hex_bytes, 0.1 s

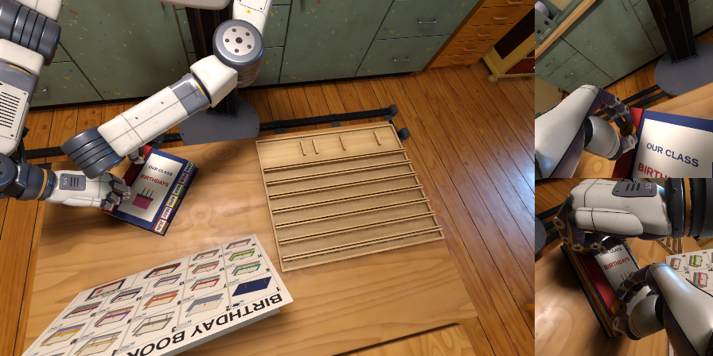R -331 589 197, 0 100 0, 98 0 22, 26, tips 15 26 124, 24 67 125, 6 67 125, -10 41 66, -21 39 60. L -293 590 311, 1 100 0, 39 0 -92, 17, tips 17 -30 124, 24 -62 125, 6 -62 125, -10 -43 56, -22 -42 51. Base. Camera 656, 7 92 40, 100 -8 0

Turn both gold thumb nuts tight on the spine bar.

8037F2802800800800C1E80D7E280E8027CD8038007CD80280080080080080D80D800800800802801672CD38018288017FF7F18017FF7E57F5800800800800800800800800800
